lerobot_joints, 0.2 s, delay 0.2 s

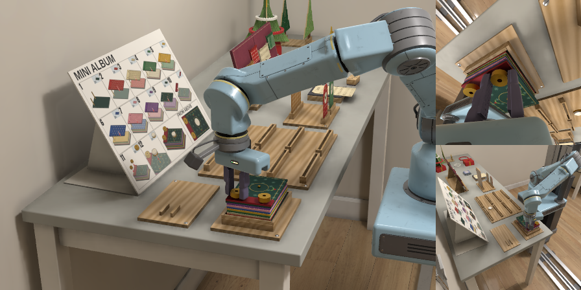R joints -83 51 -65 96 28 79 92, 439 371 69, 0 1 -100, 94 -34 0, 23. Torso joints 419. Camera 28 1584 683, 32 -87 -38, -94 -33 -2
{"j1.pos": -82.7, "j2.pos": 50.5, "j3.pos": -64.6, "j4.pos": 96.1, "j5.pos": 27.5, "j6.pos": 78.6, "j7.pos": 91.8, "grip.pos": 32, "t1.pos": 418.5}

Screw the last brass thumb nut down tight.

{"j1.pos": -87.4, "j2.pos": 58.9, "j3.pos": -77.6, "j4.pos": 98.2, "j5.pos": 33.6, "j6.pos": 89.8, "j7.pos": 128.2, "grip.pos": 24, "t1.pos": 417.5}
